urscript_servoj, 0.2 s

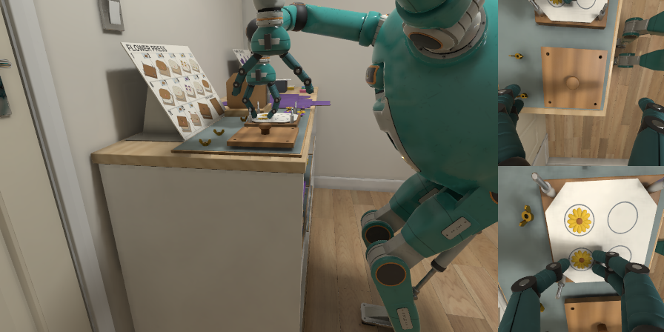R joints 128 42 -92 97 104 -77 -101, 479 -2 850, -2 -1 -100, -100 -1 2, 32, tips 0 -25 146, 12 24 146, -12 24 146. L joints 143 81 -102 124 -66 75 -113, 418 178 933, -1 -9 -100, -100 -1 1, 126, tips 0 91 135, 12 -90 136, -12 -90 136. Torso joints 368. Base. Camera 295 923 1016, 23 -91 -34, -97 -23 -4
servoj([2.2331, 0.7341, -1.6000, 1.6864, 1.8189, -1.3504, -1.7713]) # right
rq_move(189) # right
set_thumb([0.000, -0.025, 0.146]) # right
set_index([0.012, 0.024, 0.146]) # right
set_middle([-0.012, 0.024, 0.146]) # right
servoj([2.5035, 1.4157, -1.7864, 2.1636, -1.1451, 1.3040, -1.9766]) # left
rq_move(0) # left
set_thumb([0.000, 0.091, 0.135]) # left
set_index([0.012, -0.090, 0.136]) # left
set_middle([-0.012, -0.090, 0.136]) # left
set_torso([0.368])
set_base([0.000, 0.000, 0.0000])

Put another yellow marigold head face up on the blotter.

rq_move(182) # right
set_thumb([0.000, -0.027, 0.146]) # right
set_index([0.012, 0.026, 0.146]) # right
set_middle([-0.012, 0.026, 0.146]) # right
set_index([0.012, -0.089, 0.137]) # left
